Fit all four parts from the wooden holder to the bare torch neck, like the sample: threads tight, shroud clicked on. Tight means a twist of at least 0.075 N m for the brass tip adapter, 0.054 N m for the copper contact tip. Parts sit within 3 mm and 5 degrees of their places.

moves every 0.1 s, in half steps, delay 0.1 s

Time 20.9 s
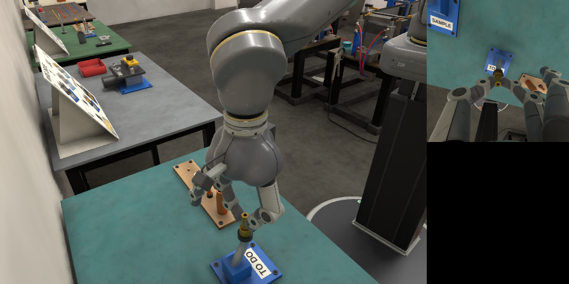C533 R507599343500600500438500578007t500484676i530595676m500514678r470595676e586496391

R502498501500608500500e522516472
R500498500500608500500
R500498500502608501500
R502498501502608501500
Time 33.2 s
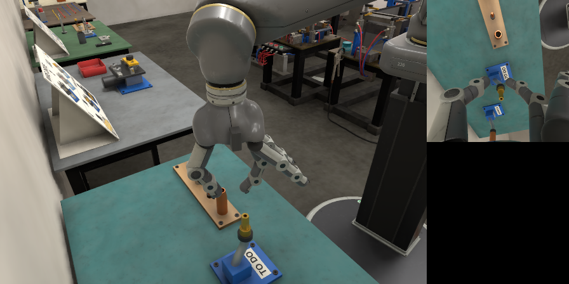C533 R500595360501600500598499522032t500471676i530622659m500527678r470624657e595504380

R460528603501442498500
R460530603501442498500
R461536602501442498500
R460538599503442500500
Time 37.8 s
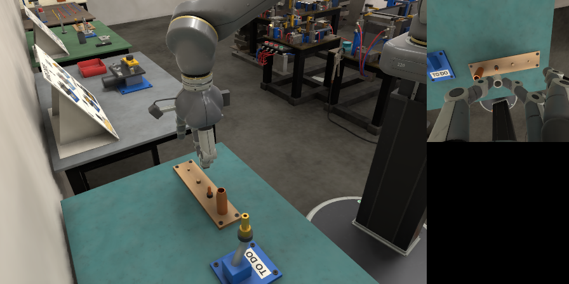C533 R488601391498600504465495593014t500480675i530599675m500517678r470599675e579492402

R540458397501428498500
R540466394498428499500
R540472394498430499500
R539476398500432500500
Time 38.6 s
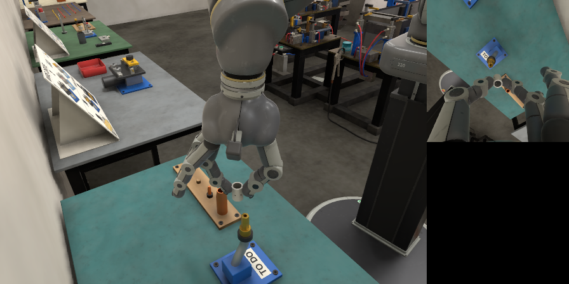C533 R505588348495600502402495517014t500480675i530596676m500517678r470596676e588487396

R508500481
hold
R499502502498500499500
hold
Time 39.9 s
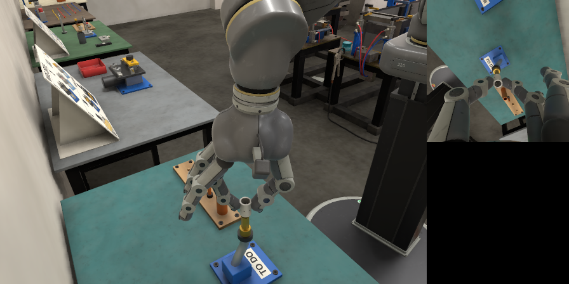C533 R507590343493600500400493504014t500480675i530596676m500517678r470596676e589488395

R499504502500472500500
R500504503500470500500
R500504500500470500500
R500504500500472500500
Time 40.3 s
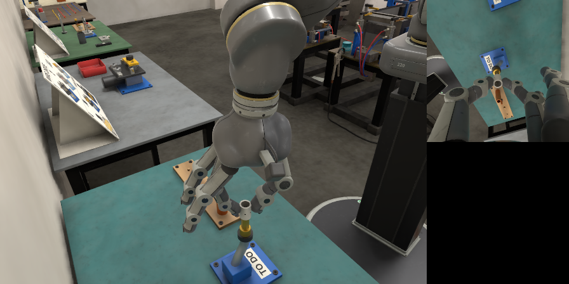C533 R507592343493600499402493483014t500480675i530596676m500517678r470596676e588488396

R500502500500480500500
hold
R500500500
hold
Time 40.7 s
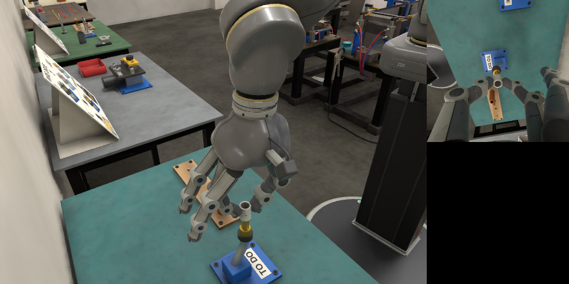C533 R507593343493600498405493469014t500480675i530596676m500517678r470596676e587487397

hold
hold
R500508500500486500500
R500516500500472500500
R499520502500472500500
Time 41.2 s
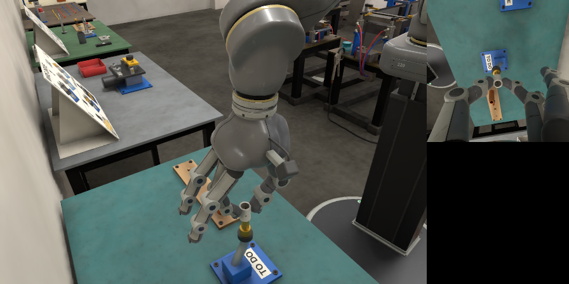C533 R507593343493600498407493465014t500480675i530596676m500517678r470596676e586488398

R500520500500478500500
R502516501500482500500
R502514501500486500500
R500510500500490500500
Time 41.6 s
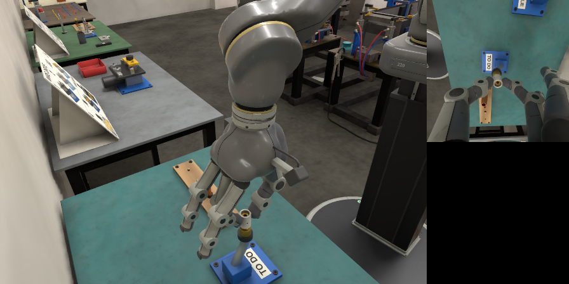C533 R507598343494600497415493448014t500480675i530596676m500517678r470596676e584489399

R499506502500494500500
hold
hold
R500502500
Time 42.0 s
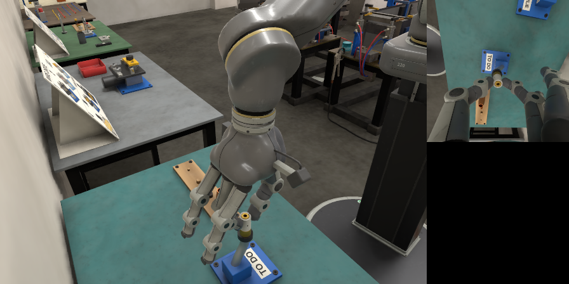C533 R507599343494600496418493444014t500480675i530596676m500517678r470596676e584489399

hold
Rt500507498i500499500m500489496r500499500
R500500500500498500500t500502499m500496499
R500500500500496500500t500499500i500501500m500501500r500501500
R500502500500494500500t500498500i500501500m500502500r500501500
hold
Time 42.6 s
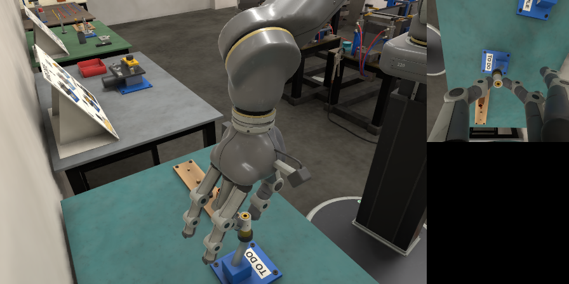C533 R507599343494600496418493443016t500479676i530595676m500518678r470595676e583489399

R500500500500496500500
R500498500500496500500
R500484500
R499472502
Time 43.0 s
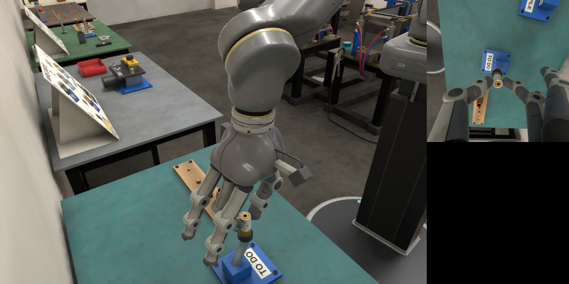C533 R507599343494600496420493440019t500478676i530596676m500520678r470596676e583489399

R496470517t500501500
R488476538500498500500
R477494564500490500500
R469514586498484499500t500499500i500512494m500501500r500512494
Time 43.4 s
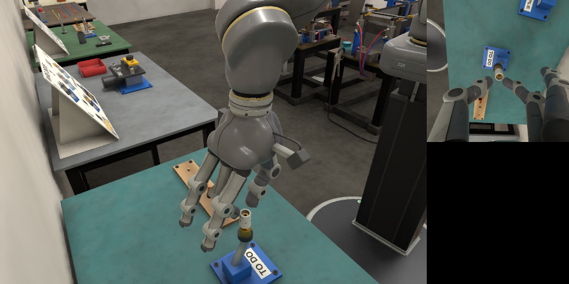C533 R506593347494600496421493439018t500478676i530596676m500520678r470596676e584485402

R466528598498480499500t500499500i500517490r500517490
R465532602500480500500i500516490r500520487
R467536604500480500500i500515489r500515490
R467542599501478498500i500513490r500512491e467506543
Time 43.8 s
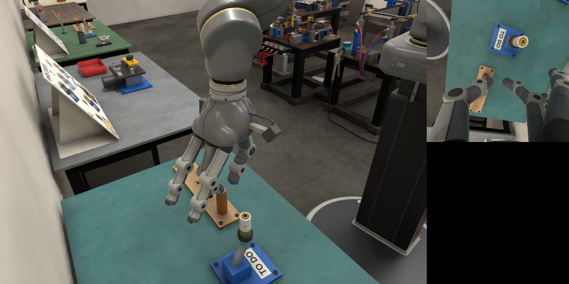C533 R498598368495600495430492429020t500478676i530611668m500521678r470612667e578482413

R469550593501478498500r500507494e466516538
R470556584500482500500i500505496e465520539
R477556567500484500500r500501498
R484552547500486500500i500501499r500503497
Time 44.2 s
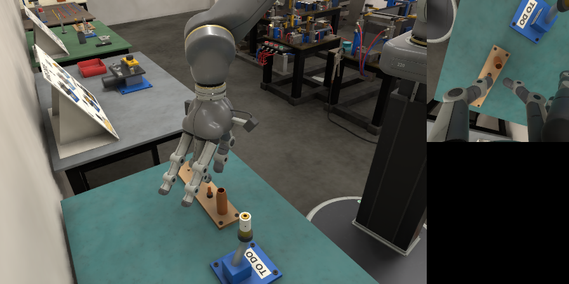C533 R491609388496600494443493418020t500478676i530624658m500521678r470622660e570485423

R492546526500492500500r500503497
R496534512499496502500r500503497
R499518504
R500504503502498501500r500503497
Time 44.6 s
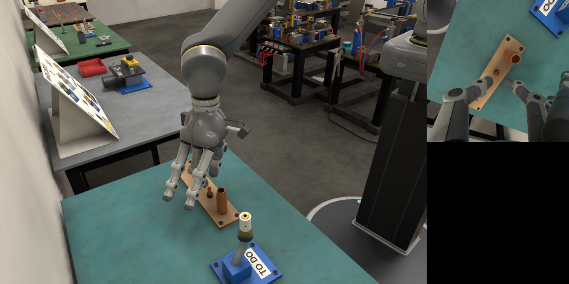C533 R489619395497600493449493414020t500478676i530624657m500521678r470619662e565490426

R500500500r500506494
R500500497500500500500
R500502500r500507494
R500514500500502500500
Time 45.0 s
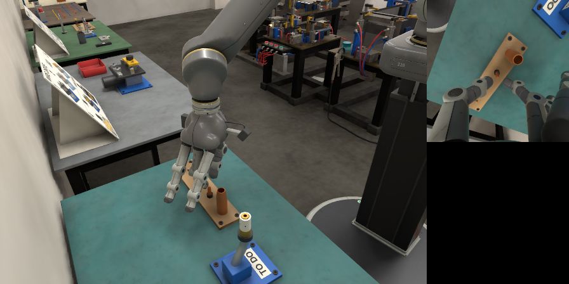C533 R489620395497600494450493414020t500478676i530625657m500521678r470618662e565491426

R501526498
R501532498
R500530500
R499524502
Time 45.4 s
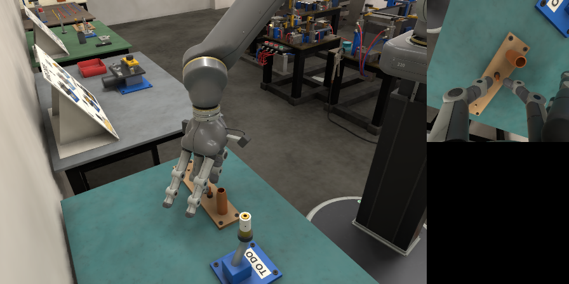C533 R489625395497600494449493414020t500478676i530625657m500521678r470624657e564494425

R500518500
hold
hold
hold
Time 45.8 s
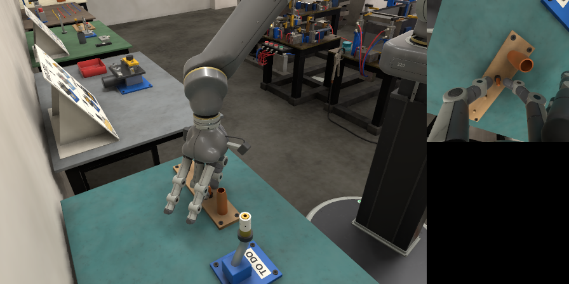C533 R489629395497600494449493414020t500478676i530625657m500521678r470624657e562496425

hold
Rt500504500m500495500
Rt500505500m500494500
Rm500494500
Rt500505500m500494500
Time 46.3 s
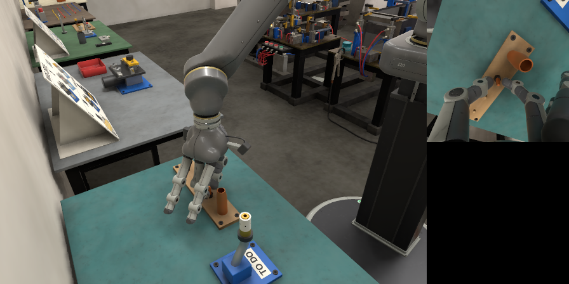C533 R489629395497600494449493414014t500480676i530625657m500517678r470624657e562496425

Rt500505500m500494500
Rt500505500m500494499
Rt500501499m500496498
Rt500504498i500496503m500491496r500498502
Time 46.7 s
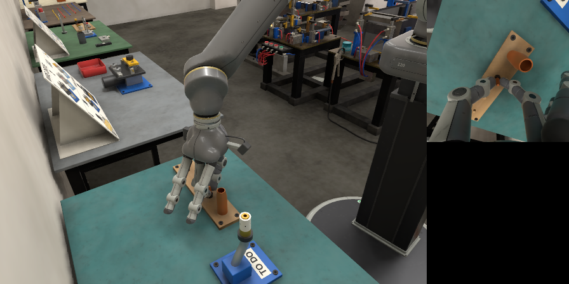C533 R489629395496600494449493414005t500484676i530625657m500513679r470624657e562496425

Rt500507496i500493506m500486493r500494505
Rt500509496i500492506m500485493r500490508
R500498500i500492506
R500484500i500492506r500492506
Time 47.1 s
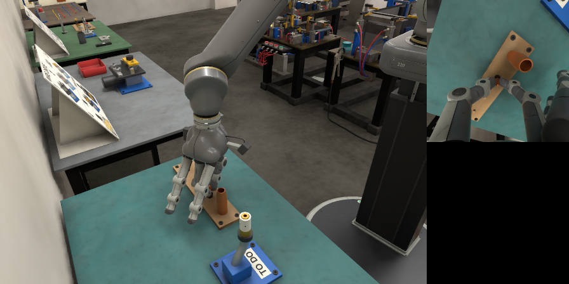C533 R489629395496600494449493414004t500485675i530618662m500512678r470619662e562496425

R500464500500496500500i500492505r500492505
R502442497500480500500i500492505r500492505
R504426491500460500500i500492505r500492505
R508410474500438500500i500492505r500492505
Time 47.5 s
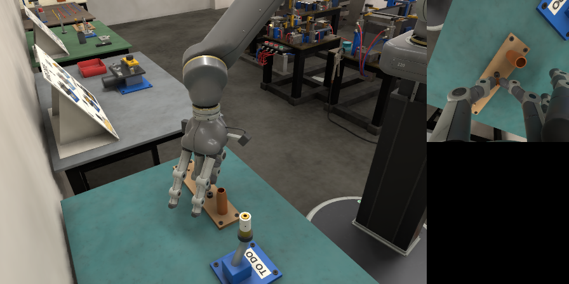C533 R489621395497600493455493411003t500485675i530608669m500511678r470608669e564491427

R515400457501418498500i500492505r500492504
R520402436501410498500i500491504
R524412420501406498500r500496502
R530430404501406498500i500496502r500496502
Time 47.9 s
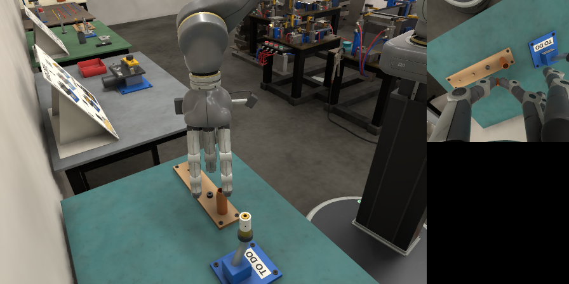C533 R492601386500600493511493401003t500485675i530599675m500511678r470599674e569483430

R533442394501406498500
R536458389501406498500
R536472389500410500500
R534488399500422500500
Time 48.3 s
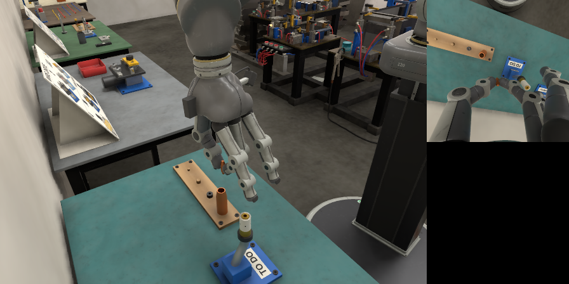C533 R499587364505600495574493433003t500485675i530595676m500511678r470595676e570485423

R528500415500436500500
R520510440498452499500
R512514462498466499500
R507510483500482500500
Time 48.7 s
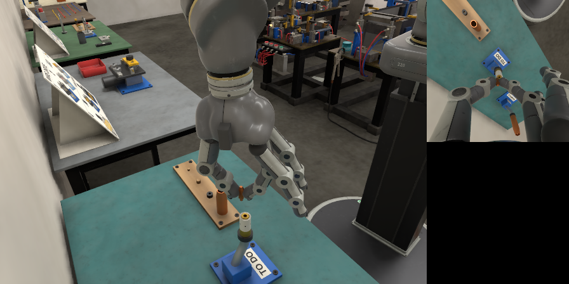C533 R506586345507600499597493478003t500485675i530595676m500511678r470595676e570494413

R503504495500496500500
hold
hold
hold
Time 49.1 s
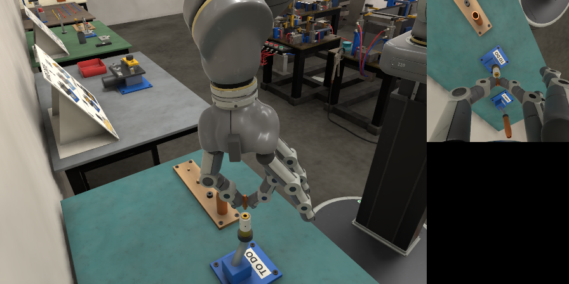C533 R507588343507600499599493486003t500485675i530595676m500511678r470595676e569496411

hold
R500508500499500502500
R502516501
R502518501500496503500
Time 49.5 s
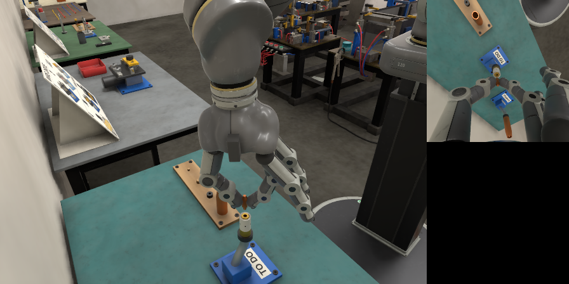C533 R506589343507600499599493486003t500485675i530595676m500511678r470595676e569495412

R500514500500490503500
R501508498500482500500
R500506500500476500500
R499506502500470500500
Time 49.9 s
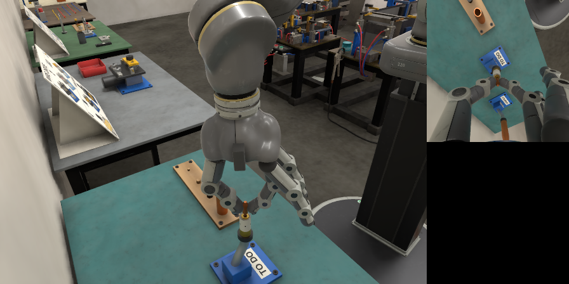C533 R507592343506600499600494493003t500485675i530595676m500511678r470595676e569496411

R502504501500466500500
R500502500500468500500
R500502500500476500500
R500504500500492500500
